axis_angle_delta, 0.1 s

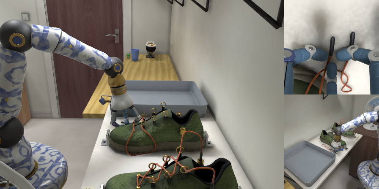R 445 197 1082, 20 -1 -98, 68 72 14, 16, tips 0 -16 133, 14 8 133, -14 8 132. Base. Camera 642 -643 1567, -15 92 -37, 99 17 1

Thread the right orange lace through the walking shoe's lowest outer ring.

position: 0.0 0.0 -0.7; rotation: 0.60 -0.17 0.78 1.7; gripper: 1.6; thumb: 0.0 0.0 0.0; index: 0.0 0.0 0.0; middle: 0.0 0.0 0.0
base: 0.0 0.0 0.0
